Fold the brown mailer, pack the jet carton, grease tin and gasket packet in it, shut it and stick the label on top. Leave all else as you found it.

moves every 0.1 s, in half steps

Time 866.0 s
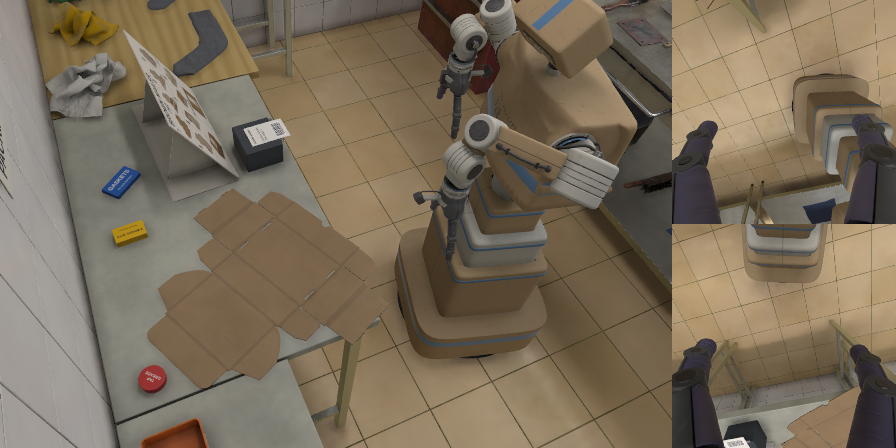C553 R584741521500600500513500401126t500426646i500574647e605673575 L576763444500600500487500599126t500575646i500426647e623684418

R503498504 L501496503
R503492504 L501492503e493504497
R503480504e493492492 L504480502e487502490
R504466502e485482489 L504464502e484494486
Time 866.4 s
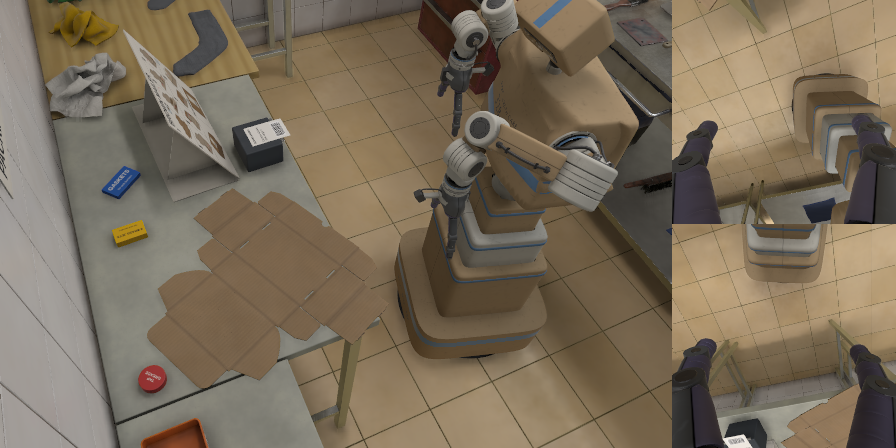C553 R584738521500600500513500401126t500426646i500574647e604672575 L576760444500600500487500599126t500575646i500426647e623684417

R502452501e491472487 L504450502e486480491
R501444503e505464485 L503444504e493464501
R503450504e507462490 L503450504e497460505
R503456504e503462495 L501454503e498460504
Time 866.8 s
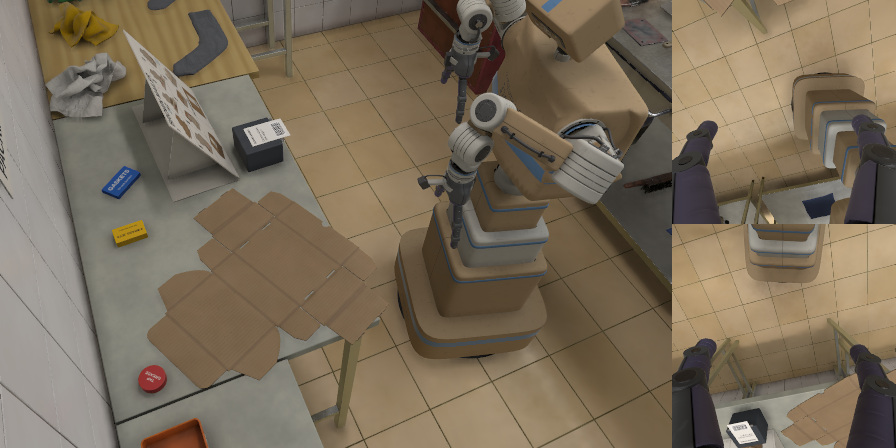C553 R584728521500600500513500401126t500426646i500574647e604663573 L576750444500600500487500599126t500575646i500426647e621677416

R503458504e502462496 L501456503e498460504
R501458503e503462495 L501456503e498460504
R501464503e497464496 L501464503e497464501
R503474504e488470501 L501474503e496470498
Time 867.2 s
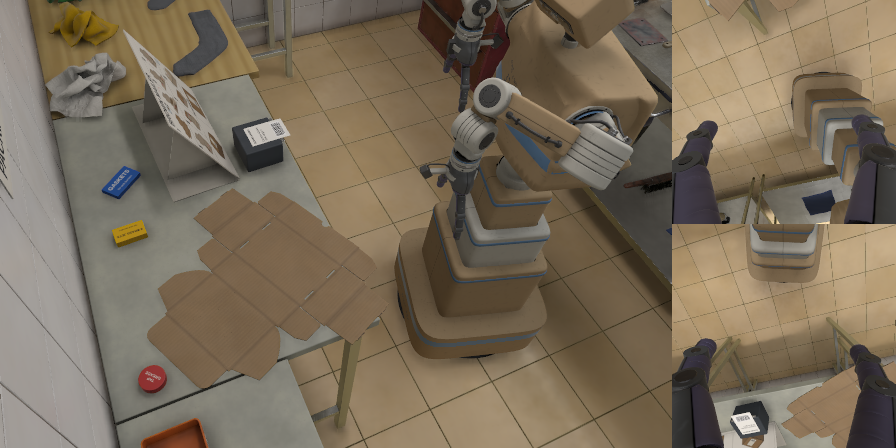C553 R584719521500600501513501401126t500426646i500574647e604655573 L576741444500600500487500599126t500575646i500426647e621668416

R503488504e490484502
hold
hold
hold
hold
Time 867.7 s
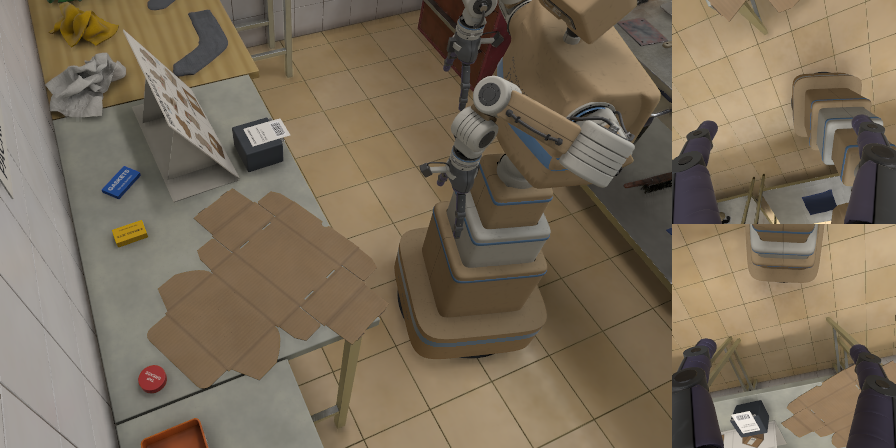C553 R584718521500600501513501401126t500426646i500574647e603653573 L576740444500600500487500599126t500575646i500426647e621666416

hold
B504502502
B509505506
L500498500 B515508510
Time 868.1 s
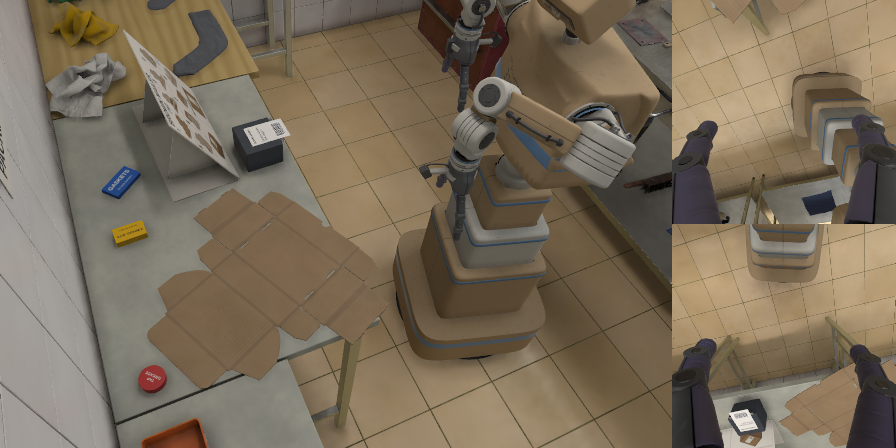C553 R583718520500600500514500401126t500426646i500574647e601653571 L575740442500600500487500599126t500575646i500426647e620666414

B521511513
B526513516
B531516519
B535518521
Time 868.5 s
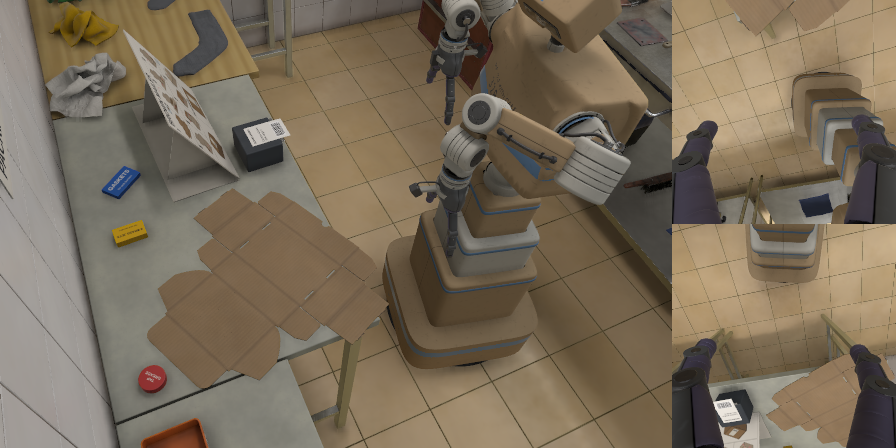C553 R572718507500600501520501402126t500426646i500574647e589653561 L568740429500600500481500598126t500575646i500426647e616666406

B538521523
B541523526
B543523527
B544523527
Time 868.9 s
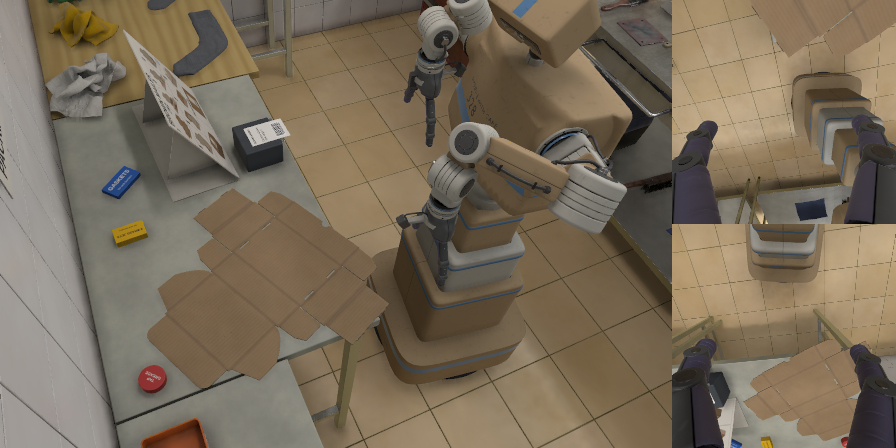C553 R557718488500600501527501404126t500426646i500574647e571653544 L560740410500600500473500596126t500575646i500426647e610666391

B544524527
B544524527
B542522526
B539520524
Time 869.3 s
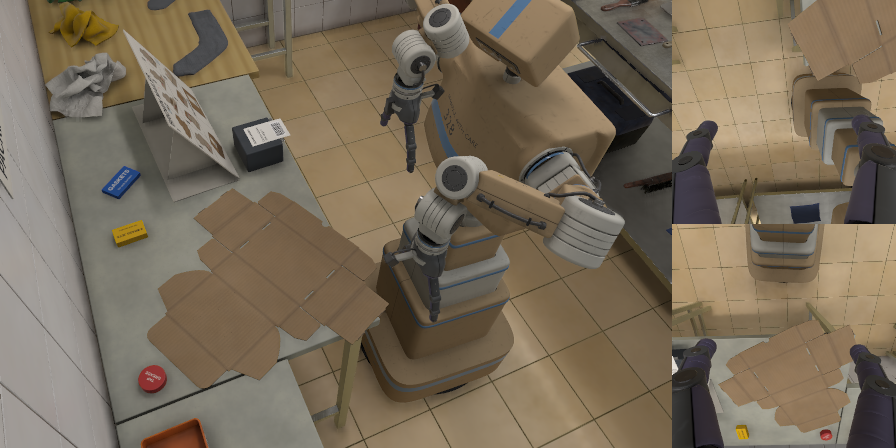C553 R544718468500600501535501406126t500426646i500574647e553653525 L553740390500600500466500594126t500575646i500426647e604666375

B537520523
B532518520
B528515517
B523512514
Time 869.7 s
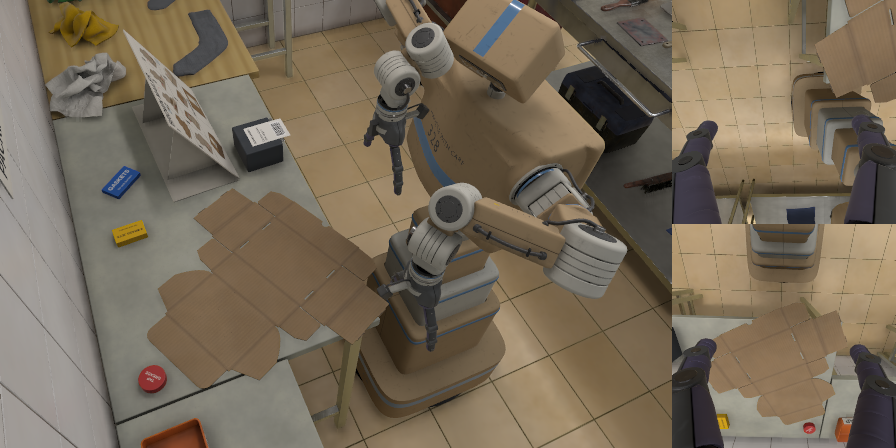C553 R536718452500600501541501409126t500426646i500574647e540652509 L549740375500600500460500592126t500575646i500426647e601666362

B517509511
B511506507
B506503503
hold
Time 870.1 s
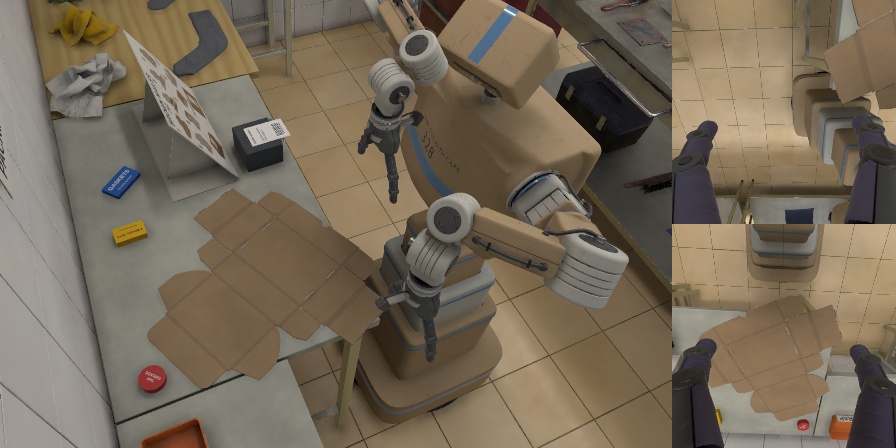C553 R533718447500600501542501409126t500426646i500574647e536652503 L548740371500600500459500591126t500575646i500426647e600666358

hold
hold
E488508
E464526
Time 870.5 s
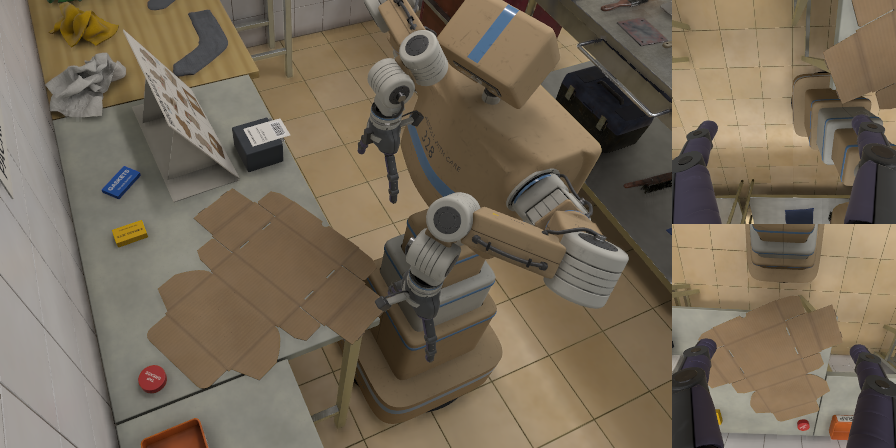C553 R533718447500600501542501409126t500426646i500574647e536653503 L548740371500600500459500591126t500575646i500426647e600666358

E439543
E429550
E443541
hold
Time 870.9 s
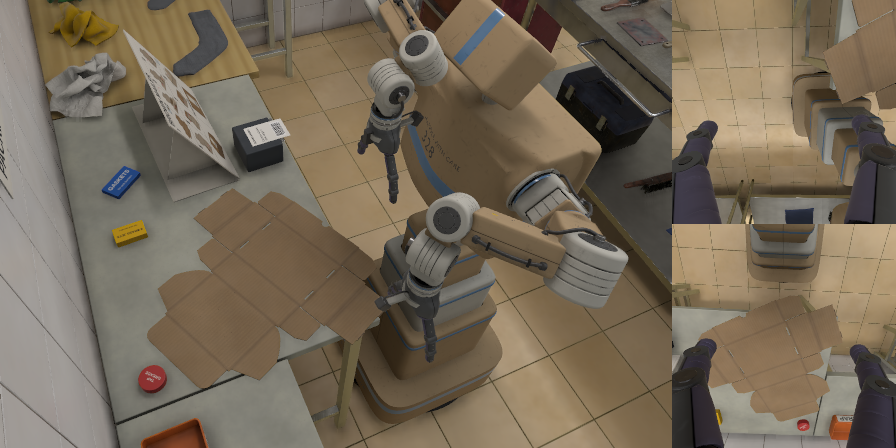C553 R533718447500600501542501409126t500426646i500574647e536653503 L548740371500600500459500591126t500575646i500426647e600666358

hold
hold
hold
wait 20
R500498504t500501500i500499500 Lt500499500i500501500
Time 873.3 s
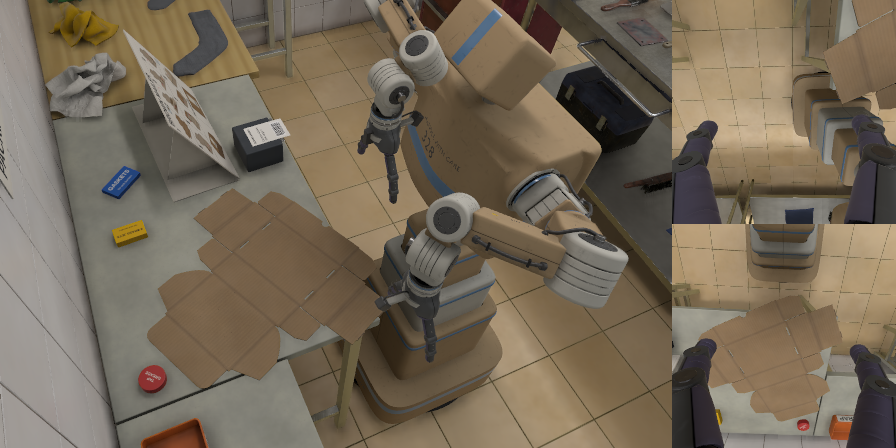C553 R533718447500600501542501409126t500426646i500574647e536653503 L548740371500600500459500591126t500575646i500426647e600666358

R490502507497498501500t500512500i500488500 L499498508499498502500t500488500i500512500
R478506510497498503500 L494498513498496504500e498494505
R463510514494496504500t500510499i500490499e476494529 L487498518496496505500t500490500i500511500e495488511
R448514518491492505500t500507499i500490499e469492541 L485498524495494506500t500493500i500511500e492488512
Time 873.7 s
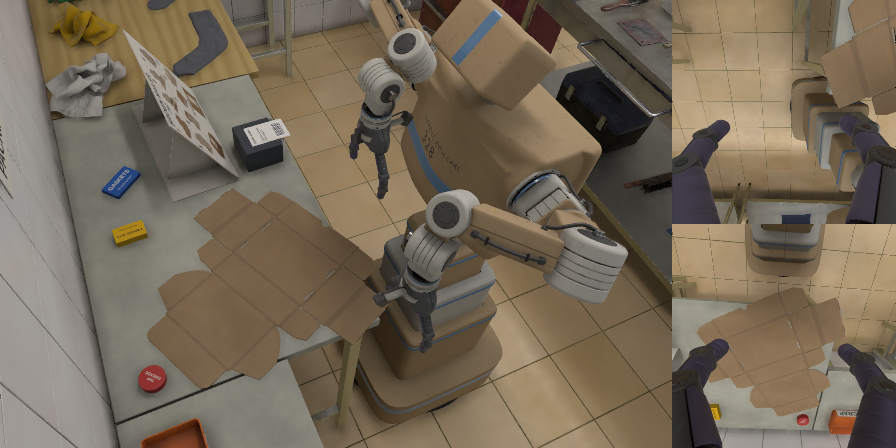C553 R526720449497600497545499411105t500439646i500560647e532652506 L546740374497600498456500590106t500562646i500439647e599665359

R435518523489490506500t500506500i500489500e453504542 L480500530495490511500t500494500i500511500e492488514
R428520523489490506500t500506500i500488500 L474502534494488513500t500495500i500511500e489484519
R424524523488490508500t500506500i500488498 L472504538492488512500t500494500i500511500
R427526522488492508500t500507500i500488494 L471506540492488514500t500493499i500511495
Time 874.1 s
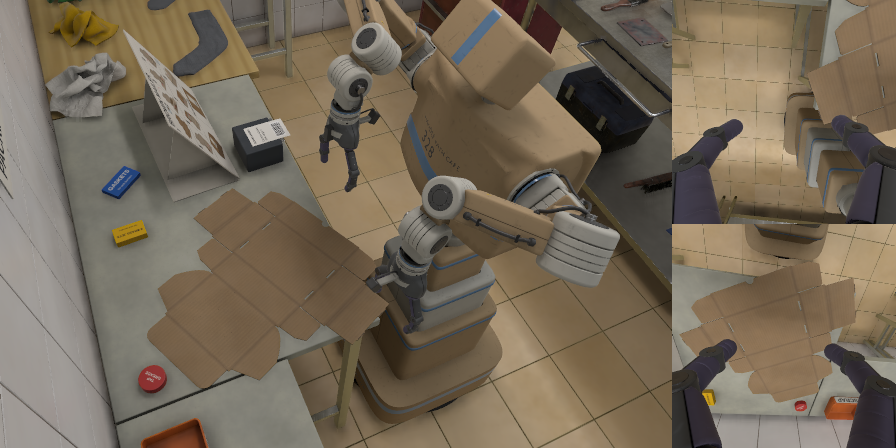C553 R510725453494599488551493415082t500447646i500545645e521654516 L540742381489599492448501586084t500554646i500453647e596662363

R427528522488492508500t500508500i500487488 L469512539493486515500t500492500i500511491
R427530522488490508500t500508499i500489486 L469516539493486515500t500492500i500512485
R429534521490490508500t500508496i500496493 L471522540493486515500t500492496i500504493
R431536522490492508500t500508492i500498495 L470526542493488515500t500492493i500504493
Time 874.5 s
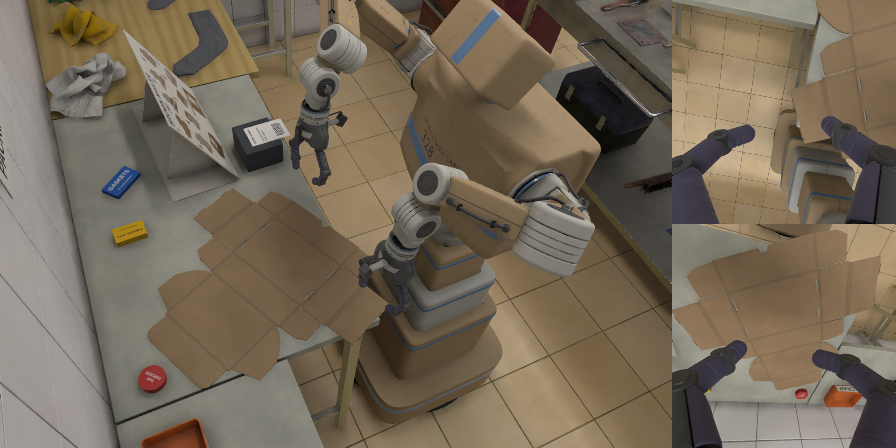C553 R496732456490598481557490419060t500456645i500533633e511659525 L533746387481597486440500580062t500544645i500466634e589662367

R432538520489492510500t500509490 L470528542495488515500t500492490
R431542522489492510500t500505493 L471532540494488517500
R432544520490492508500t500503495 L472536538495488515500t500497495
R435544519490492508500t500502496e472532527 L473536536495488515500t500498496
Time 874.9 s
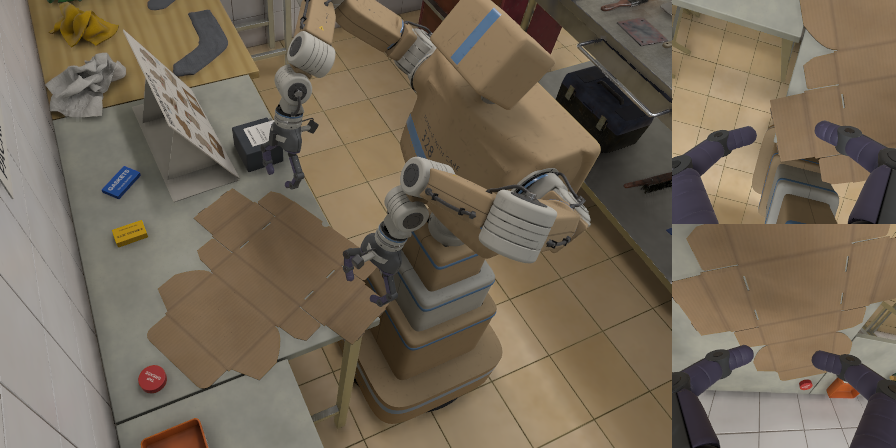C553 R480742460486595472563487424051t500464635i500532631e503667533 L526753396472594480433496574052t500536635i500468631e578664374

R437544518490492508500t500503496 L475538532495488515500t500497496
R439546519490492508500t500502502i500495499 L477542531496490514500t500497498i500502499e449520545
R438548516491494509500t500499502i500500501 L478544530497492512500t500497502i500507498
R438550516491494509500t500501499i500499500 L477544527497492512500t500499499i500499500
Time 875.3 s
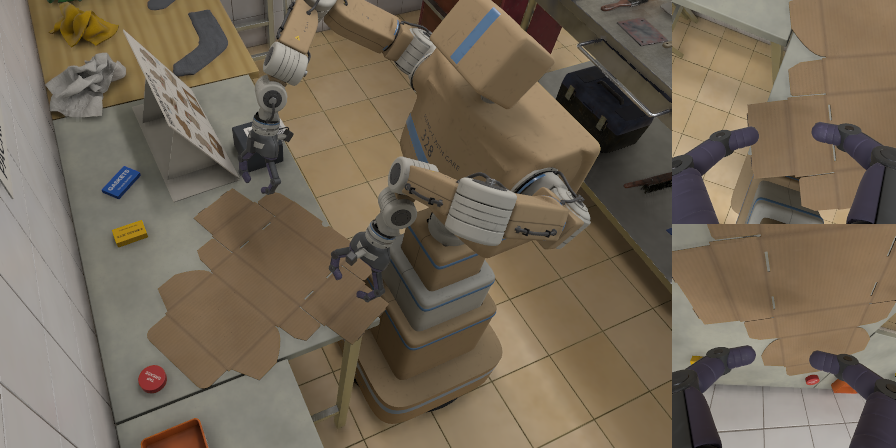C553 R463754464482592464569486429048t500466634i500530631e497674539 L519764403464590474428491568045t500533633i500471630e567668384

R441550515491494509500i500502501 L474544519497492512500t500500497i500498500
R442552516491494509500t500501497i500501500 L472546514497492512500t500500497
R444552512491494509500 L470546504500494511500
R445556506491494509500 L470546498500496509500e473554501
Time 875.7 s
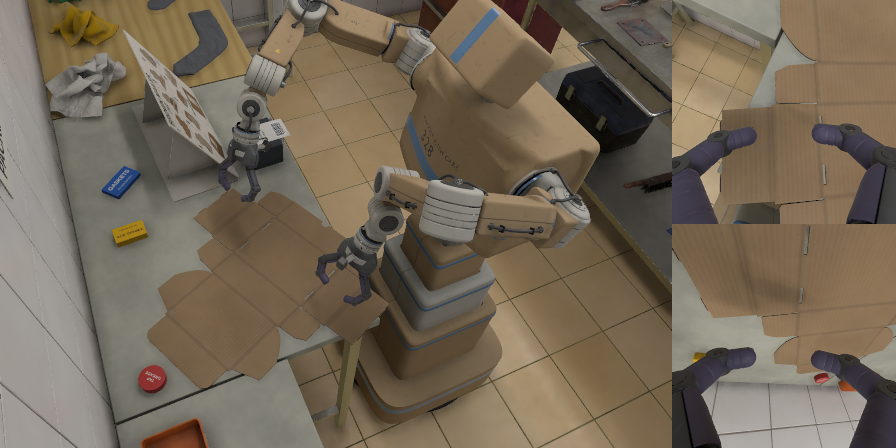C553 R450766467478588458573486433047t500467630i500531631e493685542 L512775406459586470425486564048t500532630i500468630e558677391

R450560493492494507500 L470546489
R456560480494496504500 L468542483501500503500
R465560465495498502500 L470538480503500503500
R475558454496500500500 L472536479
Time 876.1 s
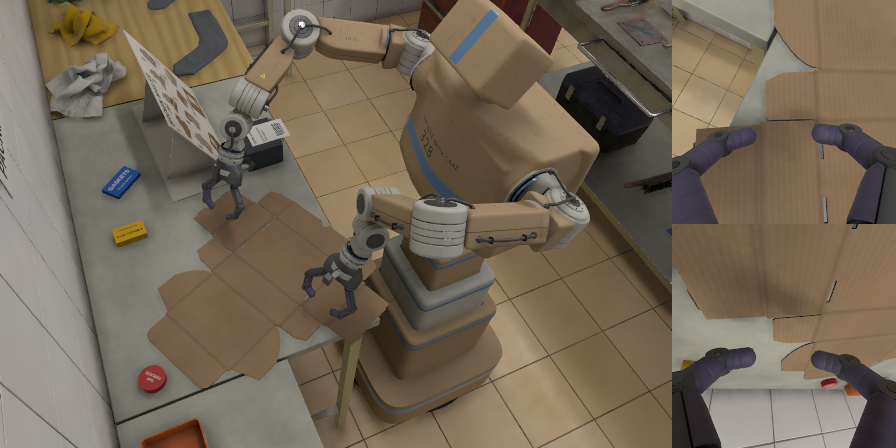C553 R440780462478586454575485436047t500467630i500532631e490697537 L504784402458586471424484564048t500532630i500468630e554687389

R482550452496500498500 L478530481
R487544457 L483524488501500503500
R493532466 L489516491
R496518479 L492508494
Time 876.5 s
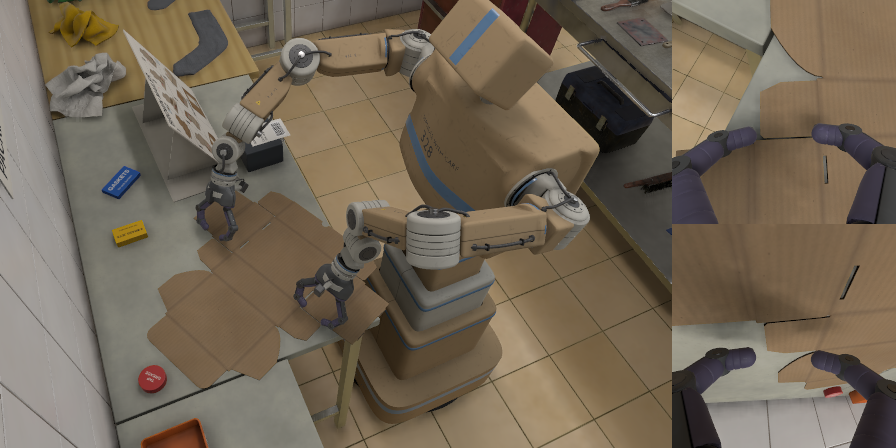C553 R437790454479586453575483436047t500467630i500532631e490707525 L500790399457585471425483563048t500532630i500468630e553692387

R500506489 L497502497
hold
R504498500498500499500
L504498502
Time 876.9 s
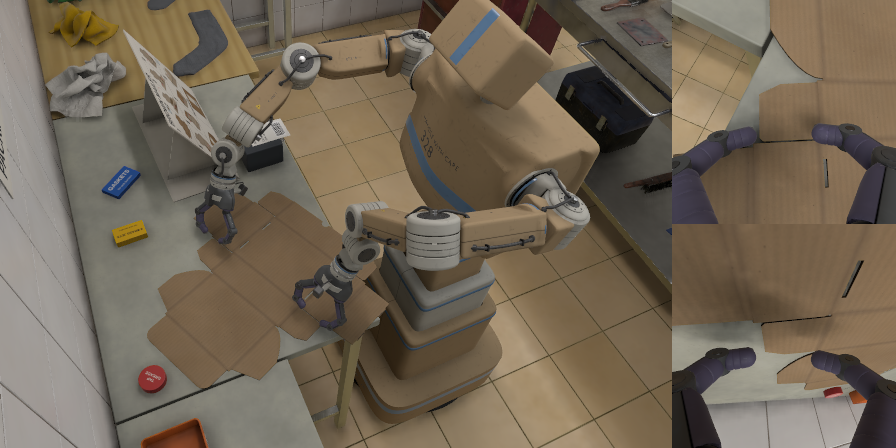C553 R436790453480585452575482437047t500467630i500532631e491709523 L500790399457585471425483563048t500532630i500468630e553693387

R504496502
hold
hold
R506496501 L504496500
R508492501 L504494500
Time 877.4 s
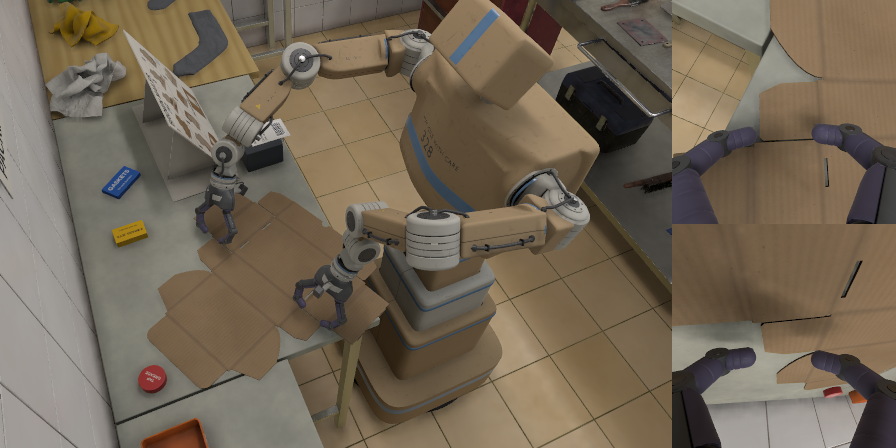C553 R437790453480585452575482437047t500467630i500532631e491709523 L500790399457585471425483563048t500532630i500468630e553693387

hold
hold
R504498502 L504500500
R504506500 L504506500
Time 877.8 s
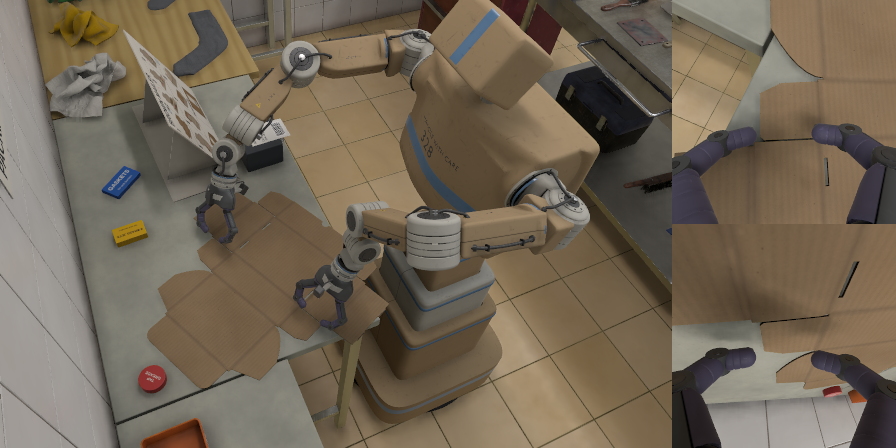C553 R437790453480585452575482437047t500467630i500532631e490708524 L500790399457585471425483563048t500532630i500468630e553693387

R504514500 L504514500e495524496
R504520500 L504520502e497530492
R504522500 L504522500e496532494
R504520502 L504520500
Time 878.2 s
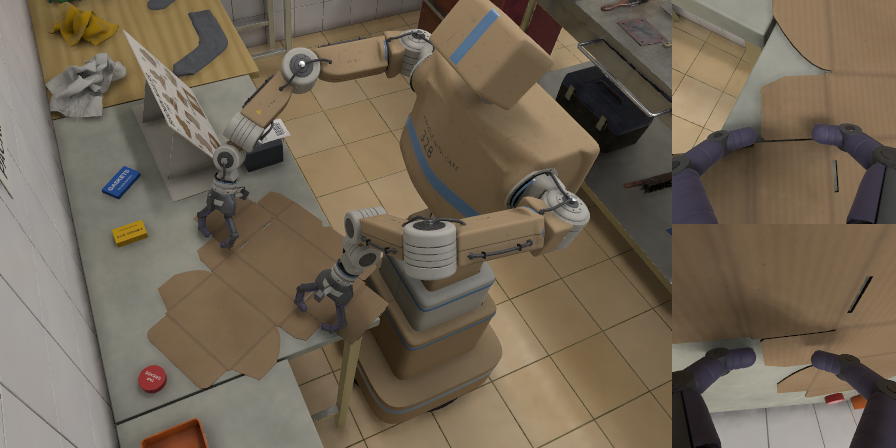C553 R437795453480585452575482437047t500467630i500532631e491712522 L501795399457585471424483563048t500532630i500468630e553698386

R506512501 L503514499
R517504501500502500500 L508506493502504501500
R530500501503506499500 L514500484503508499500
R539500502503510497500 L518498480503510499500i500499501
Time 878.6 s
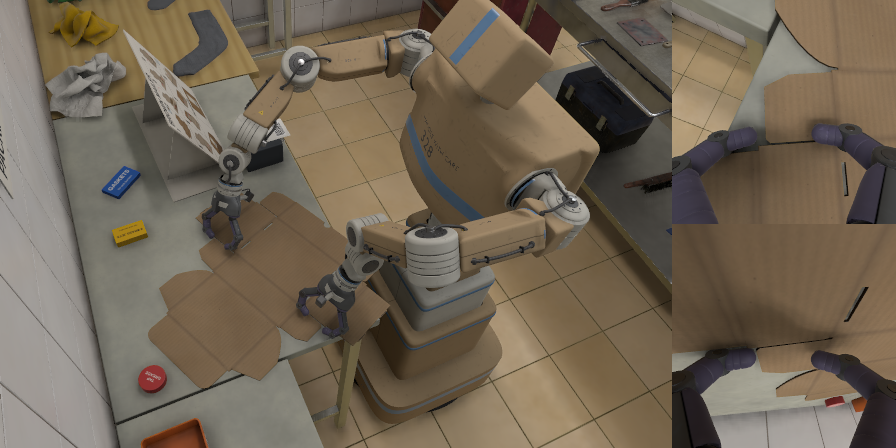C553 R441796453478586453573483434047t500467630i500532631e490712524 L502797397456586474427483566047t500532630i500469630e554699383

R544500504502512495500 L521496479505512498500e527500449
R550498507503512493500 L522496481508514497500e535512437
R554500511504512491500 L522498481508516497500e537506442
R558498513505512489500 L523498484509518495500e536500450
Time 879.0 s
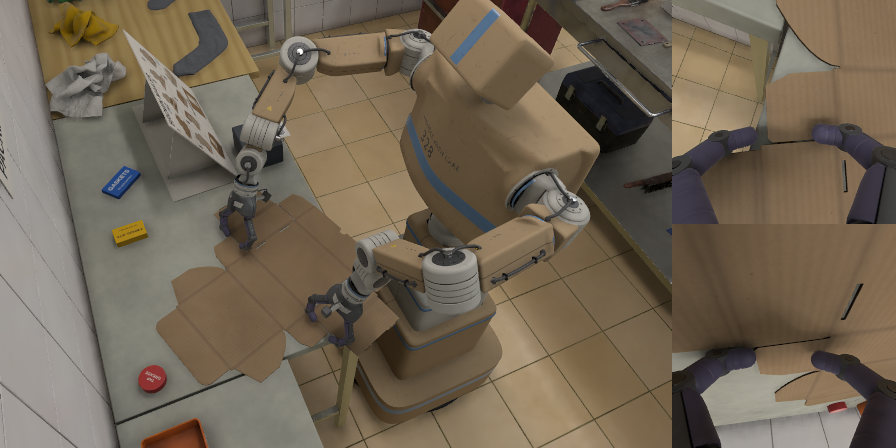C553 R449796454478588457567482428047t500468630i500532631e490709528 L506797393456588482433481572047t500532630i500469630e560700371

R558498517506512487500 L523496488510518493500
R560498523506514487500 L521496492510518492500
R560498527506514487500 L521496496510518492500
R560498531505514485500 L521496503510518492500
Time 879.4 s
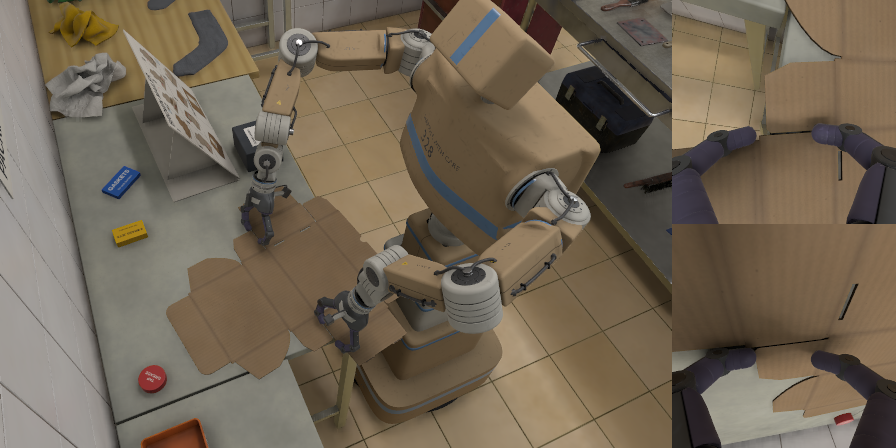C553 R463796459482591463557479420047t500468630i500532631e489706532 L511797392460591496444479580048t500532630i500468631e568699363

R560498533504512486500 L521496507510518492500e524506476
R558498537503512488500 L519496511510518493500e521518477
R555498538502512490500t500499501 L518496514508516493500
R549498537502512490500t500499502 L517498516505514494500
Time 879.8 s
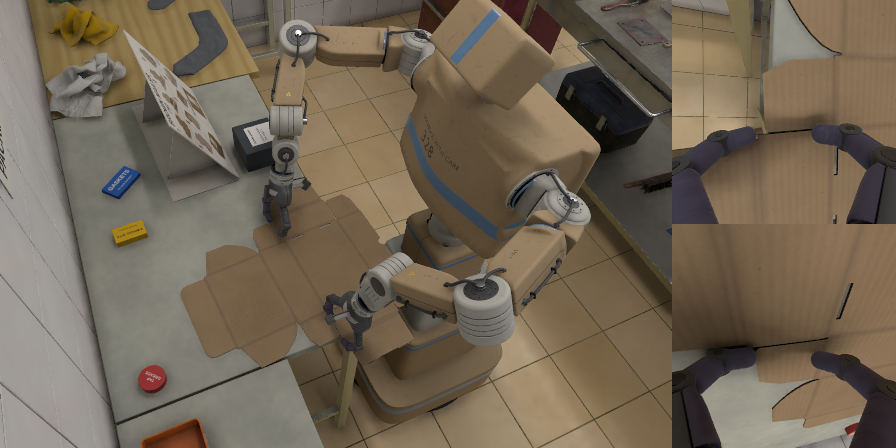C553 R474796466486593466548477415047t500468630i500532631e489705538 L515796394465593506452477585048t500532630i500468631e572700358

R544500535501510492500 L513498519504514495500
R540500533501510494500 L512498518503512497500
R533498528500508496500 L511494516503508497500
R520488518499502493500e502490516 L507484510506506496500
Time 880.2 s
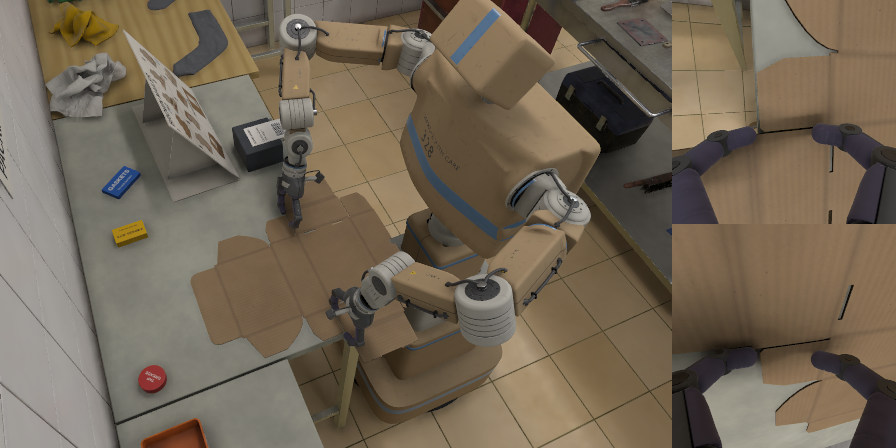C553 R483796473488594468541475412047t500468631i500532631e489705544 L517796398469594512460475588048t500532630i500468631e573700358

R509474509497498488500 L505472502511504496500
R511466516494496484500t500500499 L520468496515504496500
R521468536491496481500 L541468492520504494500
R537478560491494481500 L570478490522506495500
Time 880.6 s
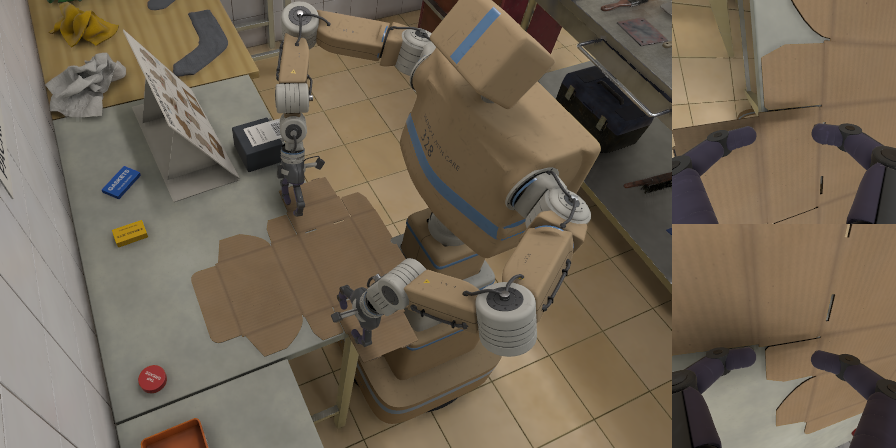C553 R486790479500593463539466415047t500467631i500532631e490702553 L523790397473593525461466586048t500532630i500468631e580697353

R548492579491492481500t500500499 L593492487522508495500
R556498586490492478500 L601498484521508492500
R557500589490494478500 L604500483521506492500
R550498584491494481500 L597500484521506492500e599530470
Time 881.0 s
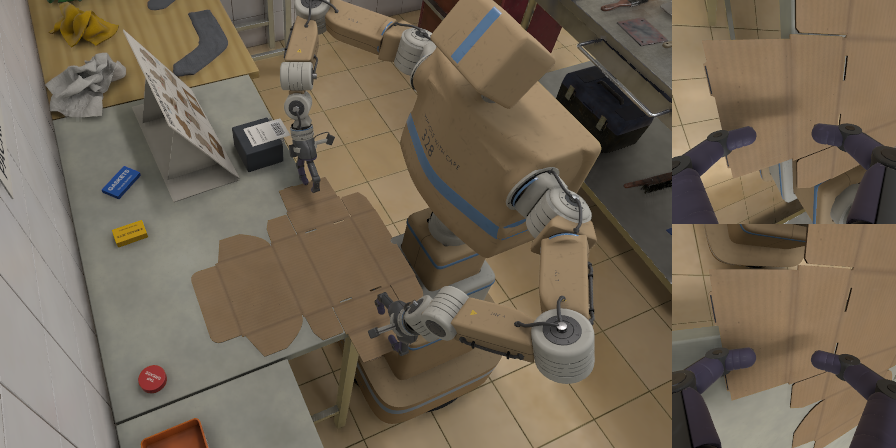C553 R497789495514589457538455419047t500467630i500532631e497705575 L543789394478589539464456582048t500532630i500468631e601701343

R547498576491492481500e547510571 L588500485520506494500
R536498556494494484500 L567498488515506496500
R523500537498496490500 L544498494511504496500
R513502521500498496500 L521500496
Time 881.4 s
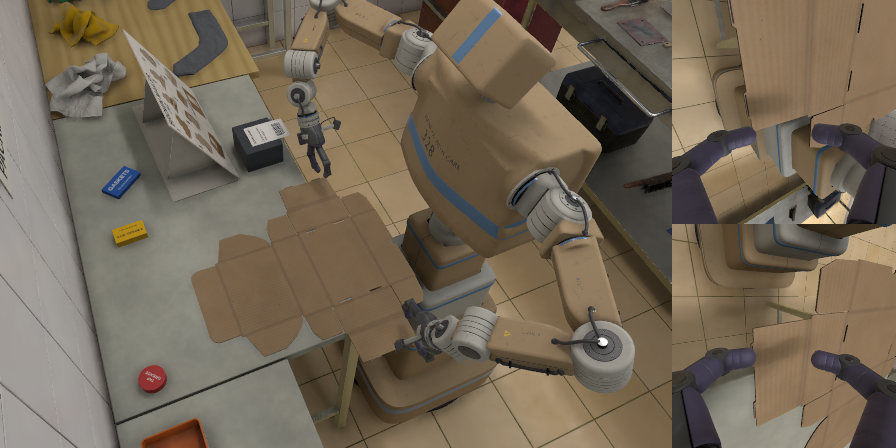C553 R505789508526585454536447423047t500467630i500532631e506707588 L558789392482585550465447577048t500532630i500468631e618705340

L507500499
hold
hold
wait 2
R500498500
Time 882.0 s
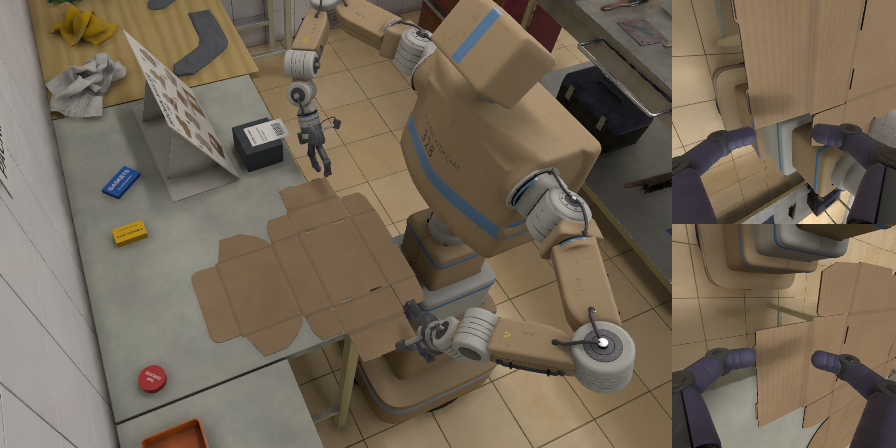C553 R505790509526585454535447423047t500467630i500532631e506707589 L559790392483585550465447577048t500532630i500468631e618705340

hold
R500498500
hold
hold
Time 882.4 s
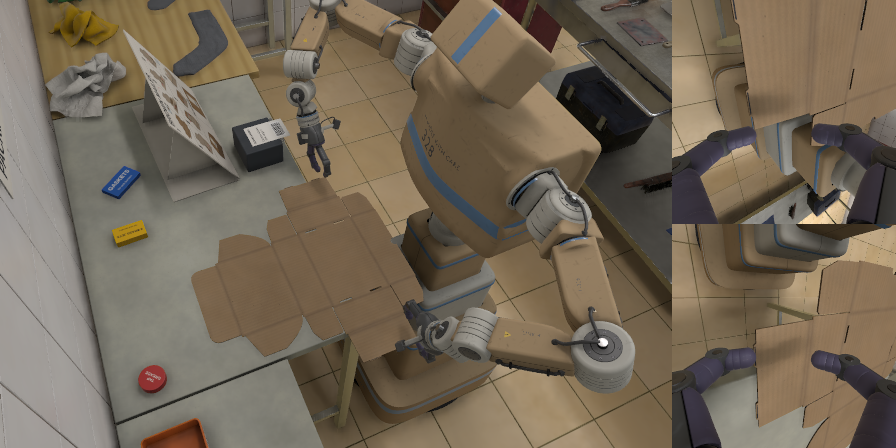C553 R505790509526585454535447423047t500467630i500532631e506707588 L559790392483585550465447577048t500532630i500468631e618705340

R500512500 L499512497
R500528500 L497526497
R499538497 L495536496500502500500
R499536493500502500500 L494536499e480528500
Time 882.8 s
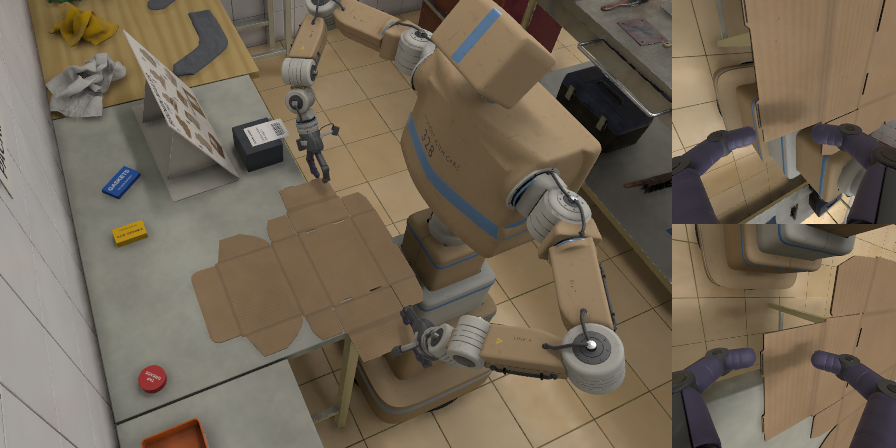C553 R505796508527585454535447423047t500467630i500532631e505710587 L557796391483585551465447577048t500532630i500468631e615707340

R507526484 L490526513e476526500
R514512473501500498500 L488512527499500497500e465508504
R515500472504498500500 L489500530497502497500
R512494477511498500500 L491494525492502494500
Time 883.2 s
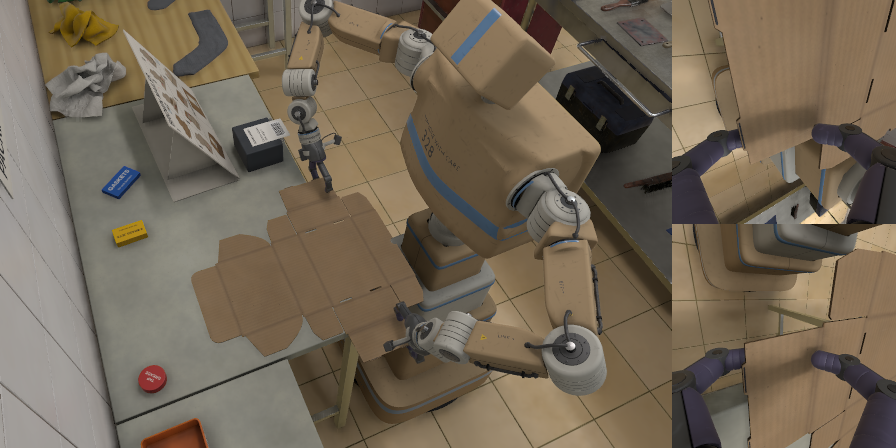C553 R507799503527586457535449421047t500467630i500532631e501712581 L555799396486586549465449579048t500532630i500468631e609710341

R508488486520498505500e467478450 L495488515483502488500
R505484494529498509500e469466438 L498484510474502484500
R503482497533498510500e466464430 L499482506472502483500
R503482497531498509500 L498480504472502483500
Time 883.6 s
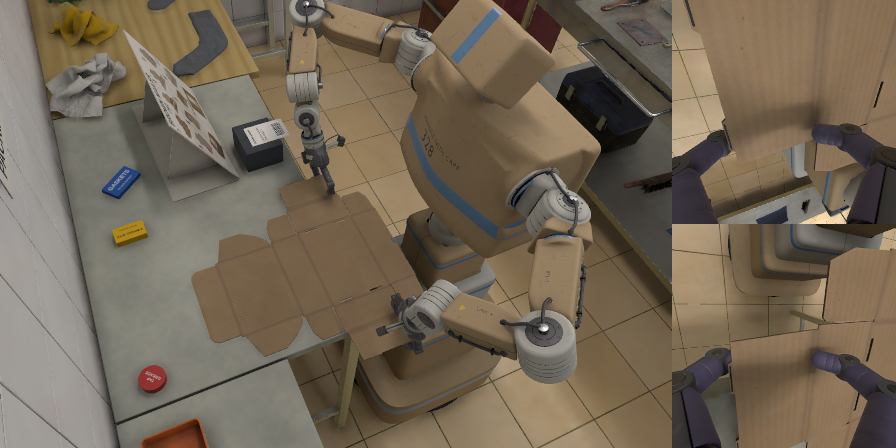C553 R508796502522594476539469413047t500467630i500532631e494705569 L554796398497594533461468587048t500532630i500468631e596705344

R503486497524500506500 L501486503477500488500
R501488498517500506500 L501490503484500491500
R497492497507500508500 L496494498492500499500
R488496492499502508500 L487496494495498506500
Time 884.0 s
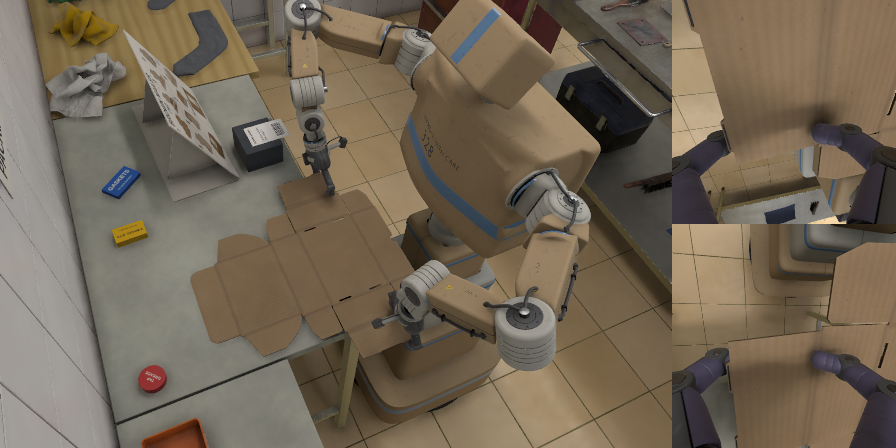C553 R507795501518597485540479411047t500467630i500532631e491701560 L554795397501597524460479589048t500532630i500468631e588701348

R474498489494502513500 L476496489493498515500i500501499
R465498486492504518500 L465496486491496520500
R455498482489506524500 L454498481489494524500
R451498478488506527500 L451498478489494526500
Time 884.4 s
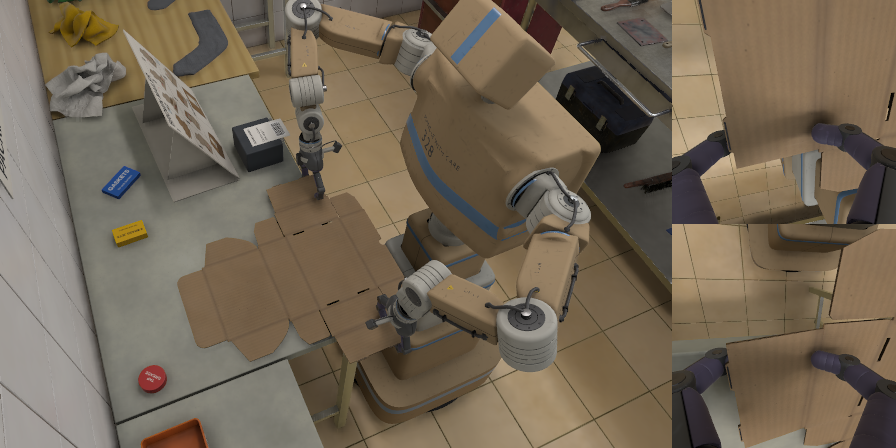C553 R499795498505598479540479411047t500467630i500532631e492702560 L545795394488598517460479589048t500532630i500468630e588701348

R449498477489504526500 L451496478489494524500
R449496477490504522500e499502497 L451496478490494522500
R453496479493504516500e497500488 L454498480492496518500
R460498482496504514500e496500485 L460498482492498512500i500499500
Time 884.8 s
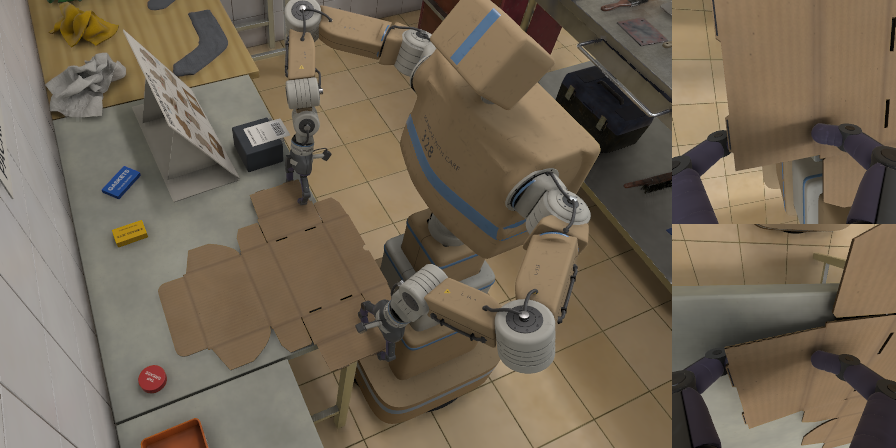C553 R486795492488595472540479411047t500467630i500531631e491703560 L533794388471595509460479589047t500532630i500468630e588703348

R471500487501502512500 L470500489490498507500
R484504491507500510500 L483504494487498501500i500499501
R494506493515502515500 L491506500478498499500
R502510496521502522500i500501500 L498508505471498500500
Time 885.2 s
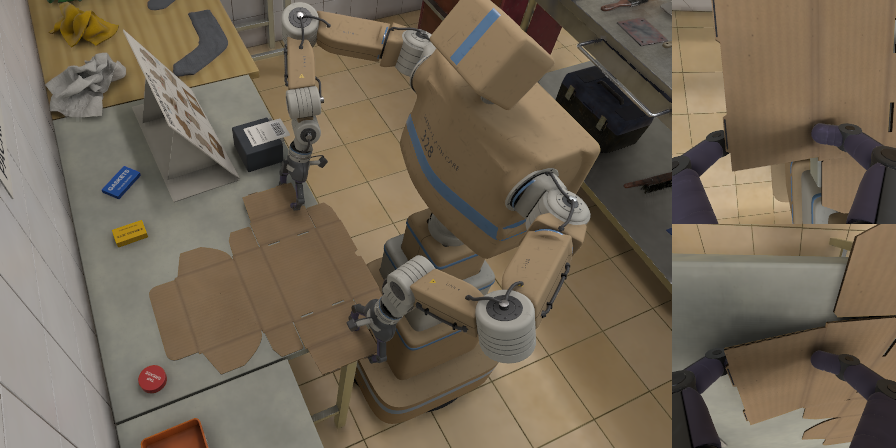C553 R482796490480595478541488410047t500467630i500531631e490702552 L529796387470595499459488590049t500532630i500467631e581702352

R506504496524500524500 L501504507466500498500i500501500
R506498496526500525500 L501498507464500497500t500501500e419482573
R507494494525500527500t500501500 L500494509461500498500e415478591
R507492494526498525500t500501501i500501501e521484380 L499490508462502496500t500497501i500502500e424484597
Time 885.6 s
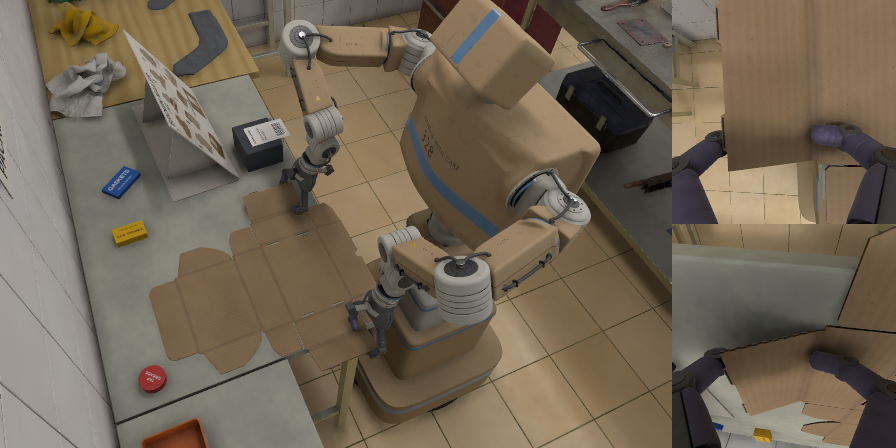C553 R482796489460592497541515410047t500466631i500529629e490700531 L528796387471592472460515590050t500532629i500466631e564699366

R505492494527498523500t500505500i500495500e532480380 L499490508465502495500t500493499i500508498e437484597
R505492494524498520500t500510498i500489498e539484393 L499490508470502498500t500490498i500515496e448484597
R507494494516500514500t500513496i500486496e531492426 L500494511479500497500t500489496i500520493e465492572
R507496494509500509500e524496452 L499496508488500497500i500516495e480494550
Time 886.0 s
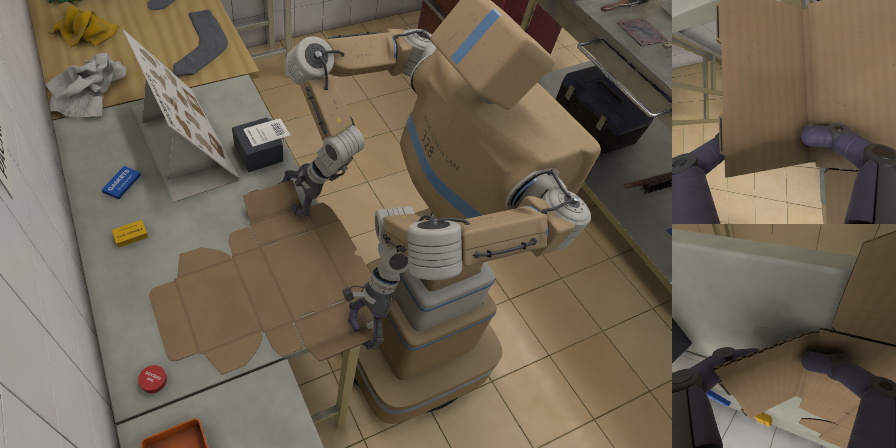C553 R483795488449586508539532414029t500475629i500521627e496696511 L528795389473586456461532586027t500521627i500478627e554696384

R504498495506500505500t500510496i500488496e518496464 L499498506492500499500t500492499i500512496e487494538
R504500495505500502500t500508498i500491498e514496473 L499498506494500499500t500494500i500508498e491498531
R504500495505500502500t500507498i500492499 L501500507496500498500t500494500i500508498
R506500496t500506499i500492499 L502500505496500498500t500494500i500509497
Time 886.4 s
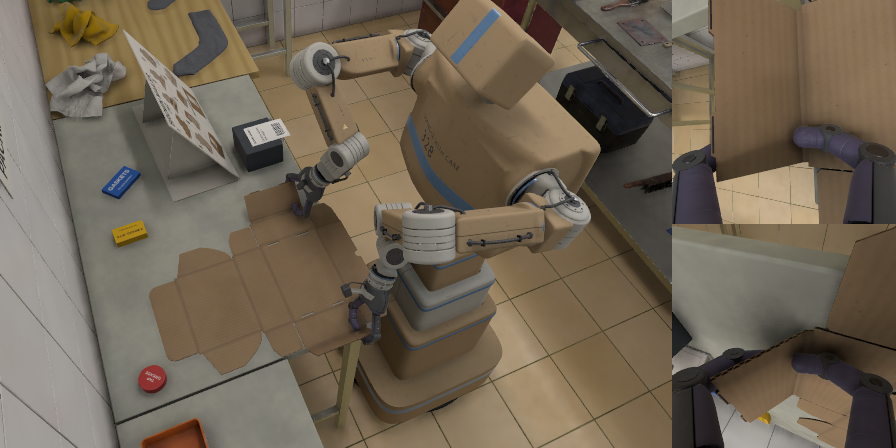C553 R483795487447584511539535415015t500481627i500513625e500695505 L527795390473584453461535585016t500516626i500483627e552694391

R505500498t500507498i500492499 L500500504496500498500t500494499i500510496
R503500497502500501500t500508498i500492499 L499500506496500498500t500494499i500511495
R503500497504500502500t500508497i500492499 L499500506t500494499i500511495
R504500495t500508497i500491499 L499500506t500494500i500512495
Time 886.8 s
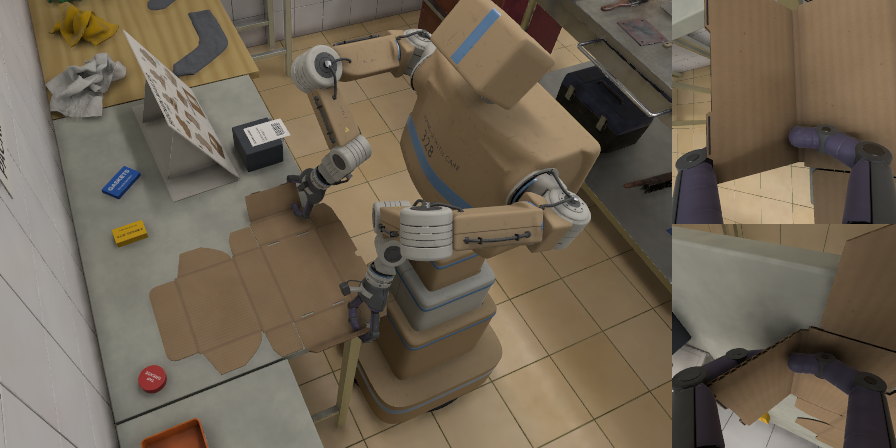C553 R483795486447584512538537415011t500483628i500511625e501696503 L527795391474584452462537585012t500513626i500484628e551695393

R505500494t500509496 L499500506i500513494
R505502494 L499500508t500495499
R505504494499500502500
L499502506
